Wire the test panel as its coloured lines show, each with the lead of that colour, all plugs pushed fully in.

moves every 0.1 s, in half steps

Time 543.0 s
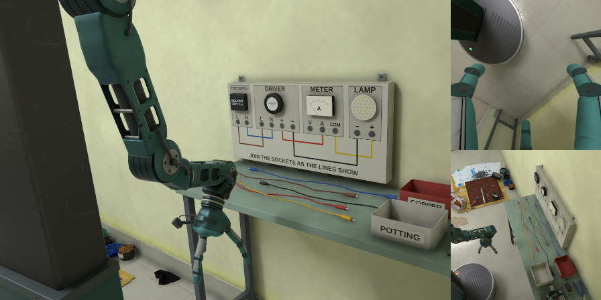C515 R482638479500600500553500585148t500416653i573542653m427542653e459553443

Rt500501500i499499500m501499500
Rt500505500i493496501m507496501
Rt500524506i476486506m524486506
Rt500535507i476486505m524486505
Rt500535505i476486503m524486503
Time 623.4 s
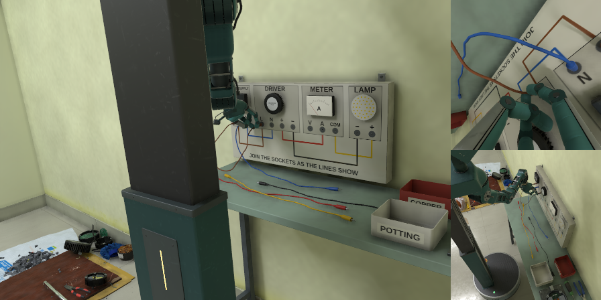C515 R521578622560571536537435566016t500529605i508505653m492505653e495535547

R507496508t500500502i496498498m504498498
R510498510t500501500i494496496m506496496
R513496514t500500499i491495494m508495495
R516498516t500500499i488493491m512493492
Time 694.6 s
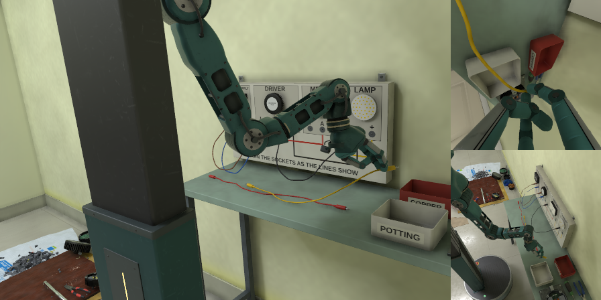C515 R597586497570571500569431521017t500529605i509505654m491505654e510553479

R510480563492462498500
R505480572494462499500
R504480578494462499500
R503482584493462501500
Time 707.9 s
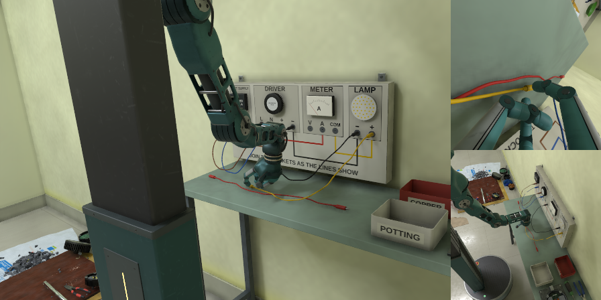C515 R516623577457569558459428556032t500529606i519511653m481511653e501550501

R500514500
hold
hold
hold
Ri492495500m509495500
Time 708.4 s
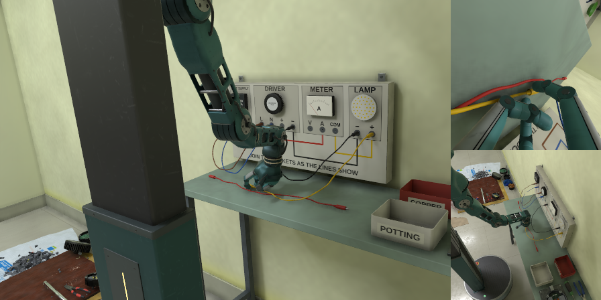C515 R516625577457569558459428556032t500529606i519511653m481511653e501549501

Ri489493499m511493499
Ri488493498m512493498
Ri491495498m510494498
Ri488493496m514492495
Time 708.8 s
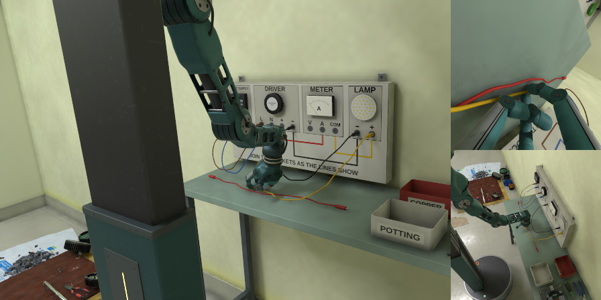C515 R516625577457569558459428556018t500529606i510506653m490506653e501549501

R500504500498500499500i486492494m515492494
R498504499i484491492m517490491
Ri481489488m519489487
Rt500500499i480489487m519489487
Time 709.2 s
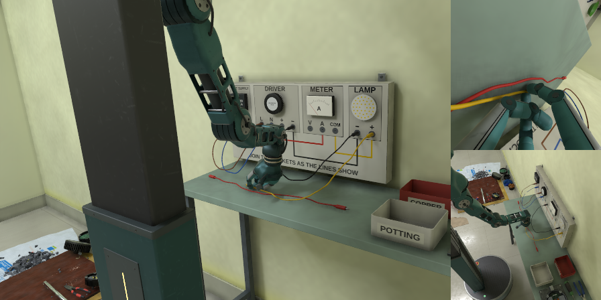C515 R516624577458569558459428556017t500529606i509505654m491505654e501549501

hold
hold
R497482501
R498460499
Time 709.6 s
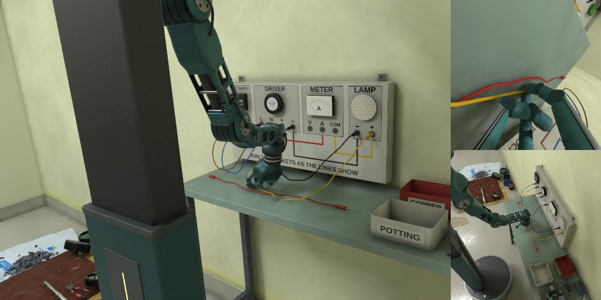C515 R516622577458570558459428556017t500529605i509505654m491505654e500550501

R503440499501504498500
R506438490502512497500
R511442481504522493500
R518450471505530491500
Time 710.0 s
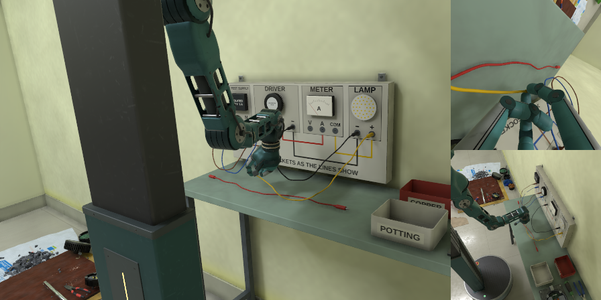C515 R518610575467570563462429559017t500529605i509505654m491505654e496553494

R523454467506534490500
R529454466505534487500
R531456465503536486500
R534458464502536488500
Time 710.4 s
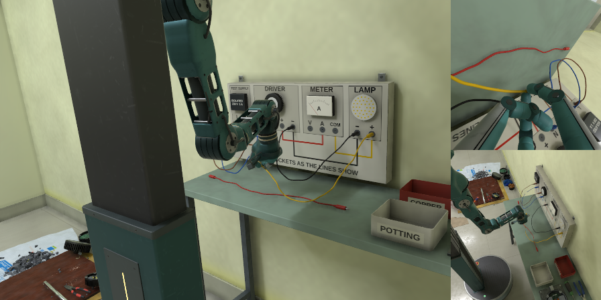C515 R525601568491570571472430566017t500529605i509505654m491505654e491556485

R537460466502536488500
R541460468502536488500
R543464472501536487500
R546466475499534486500
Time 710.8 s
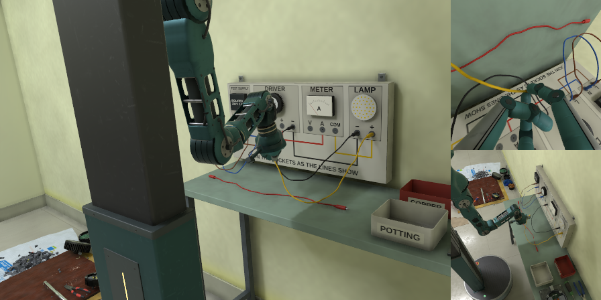C515 R534593561515569570483432571017t500529605i509505654m491505654e488557480

R549468482498534487500
R553470488498536487500
R556474495496536486500
R558476498494536485500
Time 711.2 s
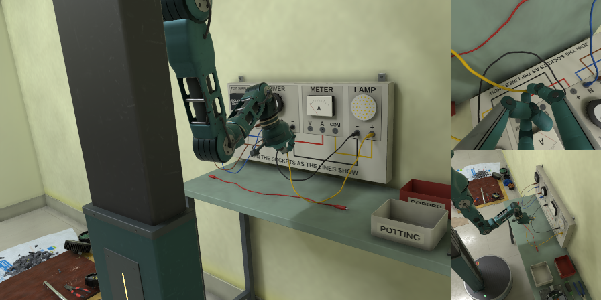C515 R546586559539568562495434575017t500529605i509505654m491505654e489557482

R562476505493536487500
R562478508495536488500
R564478509494536490500
R566480510492536489500
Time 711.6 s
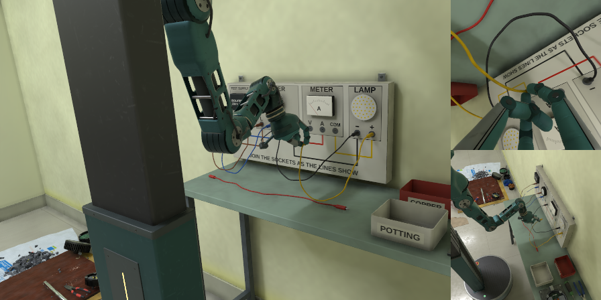C515 R560582559559566547510437577017t500529605i509505654m491505654e494554491

R567478512491536488500
R564482513492534491500
R556484511493528492500
R543488508494522494500
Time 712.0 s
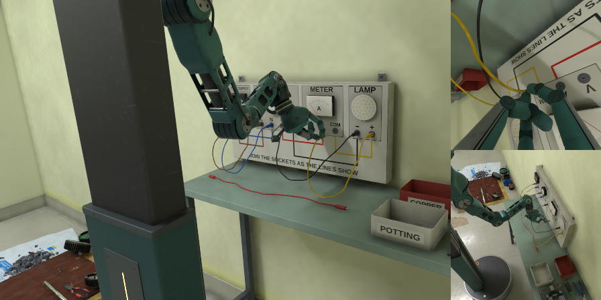C515 R572578561571564528523440577017t500529605i509505654m491505654e501548503

R523492504495512497500
hold
R498500499500500500500
hold
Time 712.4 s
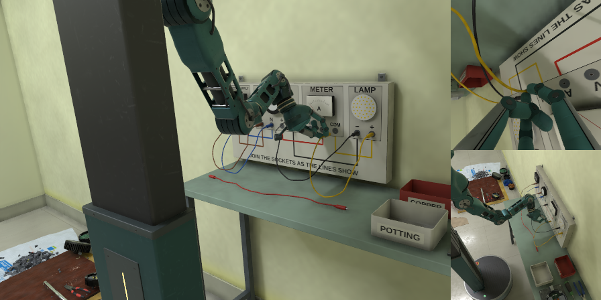C515 R574578562573564525525441577017t500529605i509505654m491505654e503546506

hold
hold
hold
hold
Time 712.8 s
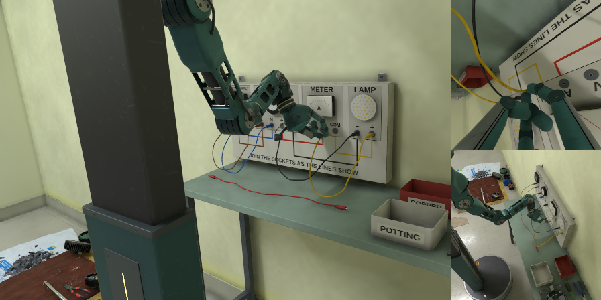C515 R574578562573564525525441577017t500529605i509505654m491505654e503546506

hold
hold
R512500511
R525498521501500498500
R526498524
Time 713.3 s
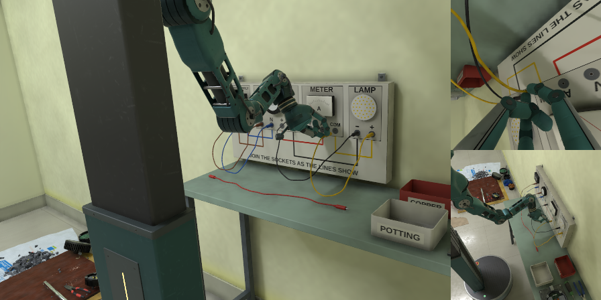C515 R577578564573563525525441577017t500529605i509505654m491505654e505545508

R518498517
R510498510
R508498507
R504500505
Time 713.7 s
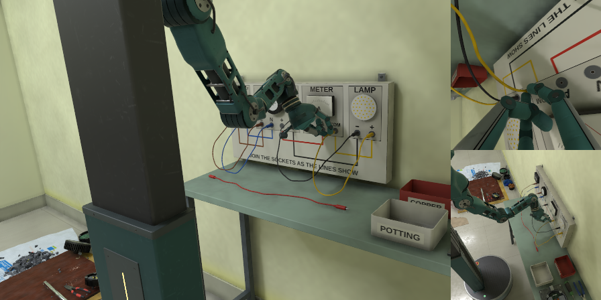C515 R580577566573563525525441577017t500529605i509505654m491505654e507543511

hold
hold
hold
R504498505503500504500
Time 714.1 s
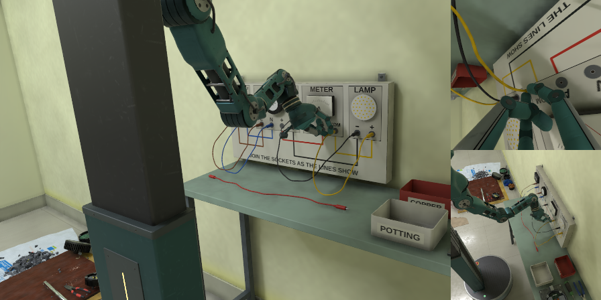C515 R580577566573563525525441577017t500529605i509505654m491505654e507542511

R506498506508500507500
R507498504516500516500
R508500502523500524500
R511498501525500528500
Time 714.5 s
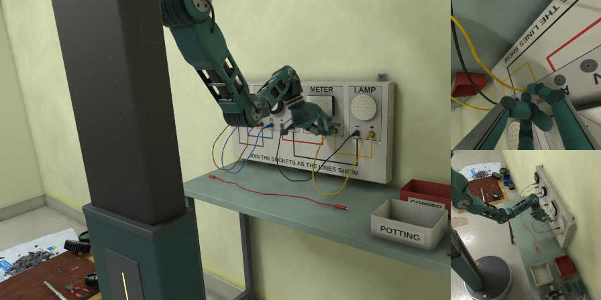C515 R580577567566568531532437571017t500529605i509505654m491505654e510542509

R511498501528500527500
R510498503528500527500
R508500502527500529500
R508498502523500524500
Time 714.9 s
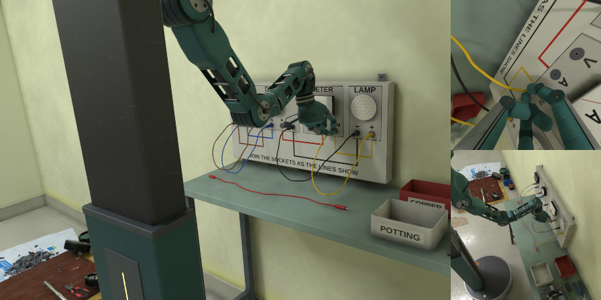C515 R581577567552573544545432559017t500529605i509505654m491505654e515542506

R506498501518500517500
hold
R505500503
hold
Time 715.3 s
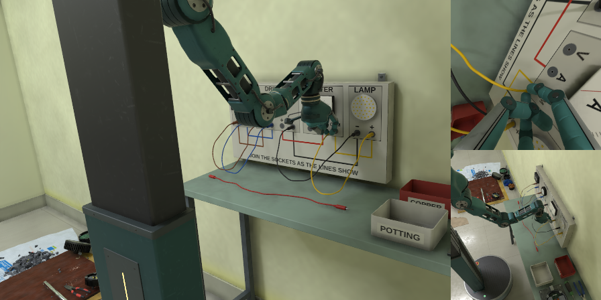C515 R581577567547573550550432553017t500529605i509505654m491505654e517541504

R505500503502500501500
hold
hold
Rt500500501i508505500m493504500
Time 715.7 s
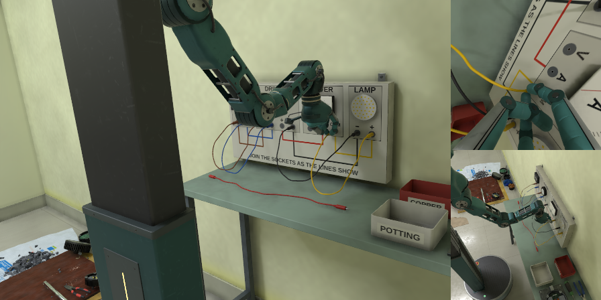C515 R581577567546573550550432553017t500529605i509505654m491505654e518541504

Ri510506500m490506500
R503500504i510506499m490506499
Ri509505500m491505500
Ri503502500m497502500
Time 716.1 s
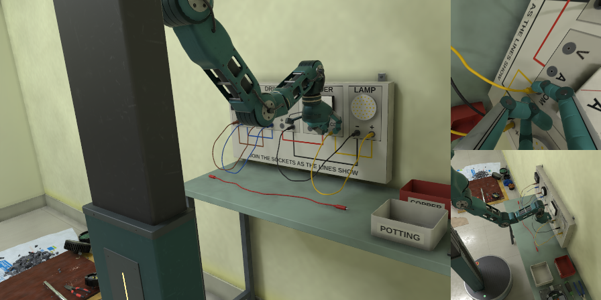C515 R582577568547573550550432553031t500529606i519511653m482511653e518541504

Rt500500499i500500499
Rm501499499
hold
hold
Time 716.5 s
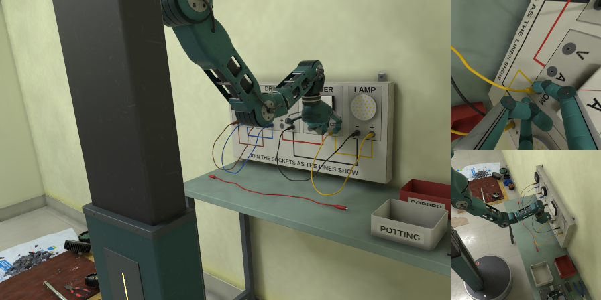C515 R581577567547573550550432553031t500529605i519511652m481511653e518541504

hold
Rt500500501
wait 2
R497506496
R496512495
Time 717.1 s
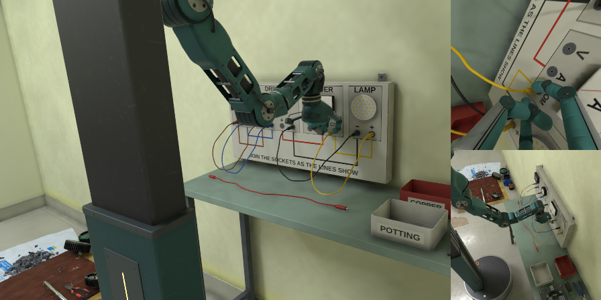C515 R581578567547573550550432553031t500529606i519511652m482511652e517541504

R497510496
hold
hold
Ri491495500m509495500
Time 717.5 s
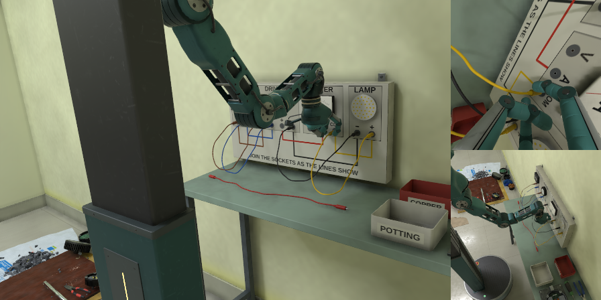C515 R581579567547573550550432553031t500529606i519511652m482511652e517542503

Ri489494500m511494500
Ri488493499m512493499
Rm507496498
Ri492496497m507496497
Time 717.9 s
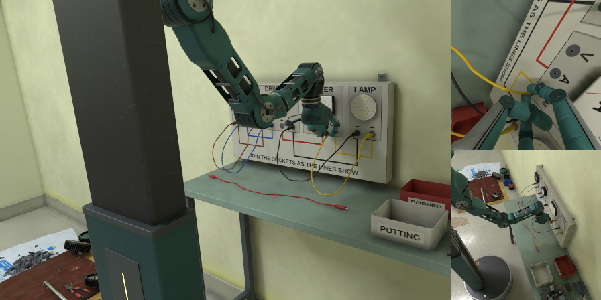C515 R581579567547573550550432553018t500529606i510506653m490506653e517542503

Ri489494494m510494494
Ri486492492m514492492
Ri483490489m517490489
Rt500500499i481489487m519489487
Ri480489486m520489486
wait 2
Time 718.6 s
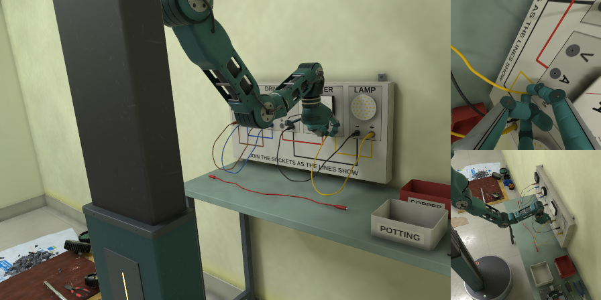C515 R581579567547573550550432553016t500529605i509505653m491505653e517542503

R498496499
R500492500
R503492502
R506496506
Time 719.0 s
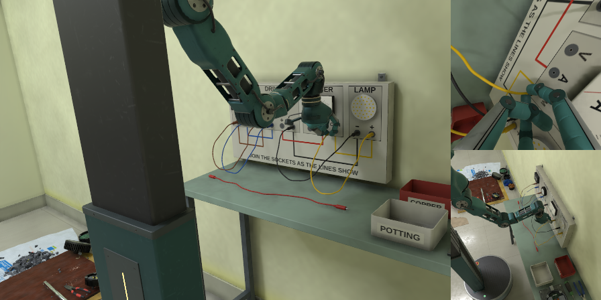C515 R581578567546573550551432553016t500529605i509505653m491505653e517542504

R510498510t500500501i495497497m506497497
R513498514t500500499i492495496m508495496
R516496516i489494494m511494494
R517498519501500498500t500500499i486492492m514492492
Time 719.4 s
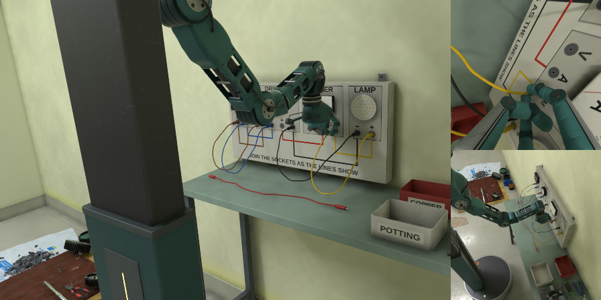C515 R582578567546574549551433554016t500529604i509505653m491505653e518540505

R520498521i484491490m516491490
R521498523t500500501i482489488m518489488
R520500521
R516498516
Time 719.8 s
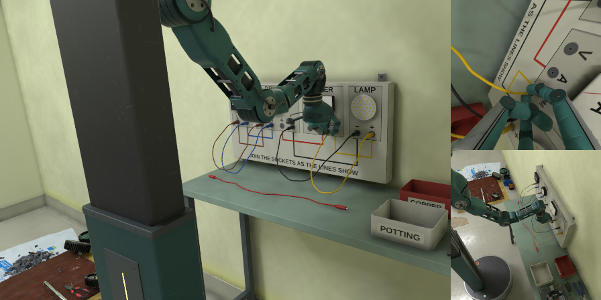C515 R582578568546574549551433554016t500529605i509505652m491505652e519539506

R512498511t500500502i494497498m505497498
R508498507t500500501i491495496m508496496
R503498502i489493495m510494495
R502498501t500500499i485492492m513492493
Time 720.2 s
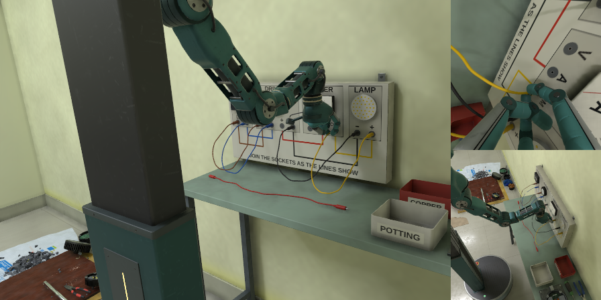C515 R582578568546573550550432553016t500529606i509505653m491505653e519540505

R502498501t500500498i483490490m516491491
Rt500500499i481489488m518490489
R502500501
hold
Rt500500501i509505500m491505500
Ri510506499m490506499
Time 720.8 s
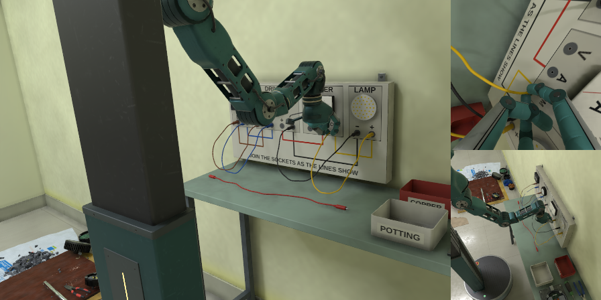C515 R582578568546573550550432553019t500529606i511506653m489506652e518541505

Rt500500501
Ri510506500m491505500
Ri503502501m497502501
Rt500500499
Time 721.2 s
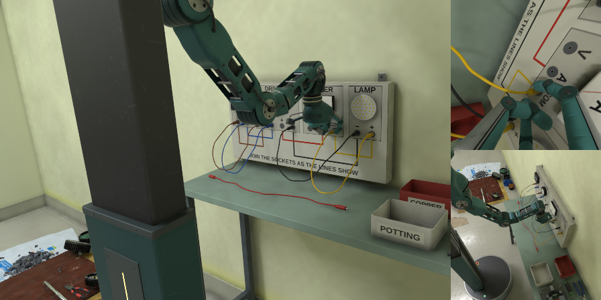C515 R582578568547573550550432553034t500529606i520512653m480512653e518541505

Ri498499500m501499500
Rt500500499
hold
Rt500500501
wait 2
R480486479505498496500
R460474461510496490500
